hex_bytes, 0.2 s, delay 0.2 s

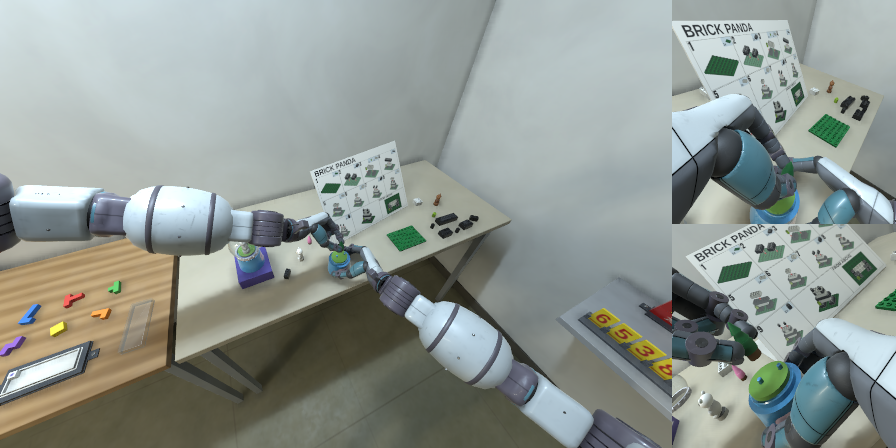R 16 656 463, -82 50 27, 31 0 95, 72, tips 22 10 153, 30 101 155, 6 104 155. L 8 554 462, 63 77 -13, -22 1 -98, 2, tips 22 -43 153, 24 -74 154, 9 -56 78. Head 3 45. Camera 691, 0 71 71, 100 0 0

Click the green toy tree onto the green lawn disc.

8008018008008008008598008008008008008008008008007F37FA8177FF7FB80BFFF800800800800800800800800800800800
